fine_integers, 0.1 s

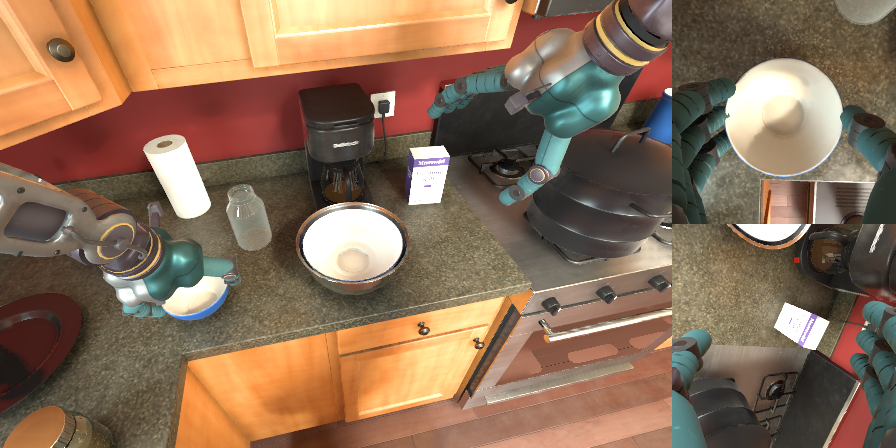R 724 -153 323, 52 22 -83, 76 31 56, 185, tips 0 -108 232, 37 105 235, 0 106 235, -37 105 235. L 719 471 76, 43 1 -90, 3 -100 1, 140, tips 0 86 232, 37 -69 235, 0 -82 234, -37 -78 235. Camera 227 211 644, 73 -11 -67, -19 -98 -5
72352,-15316,32277,15158,22648,7040,18544,0,-10806,23222,3685,10542,23501,0,10568,23479,-3685,10509,23507,71933,47121,7644,-30631,-539,-6866,14041,0,8644,23233,3685,-6927,23466,0,-8227,23445,-3685,-7766,23455

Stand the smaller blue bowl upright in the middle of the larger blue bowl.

72355,-15294,32271,15158,22647,7046,18530,0,-10806,23244,3685,10547,23505,0,10515,23486,-3685,10497,23517,71998,46819,9110,-30632,-546,-6863,12539,0,6402,23247,3685,-6437,23468,0,-6315,23433,-3685,-6225,23450
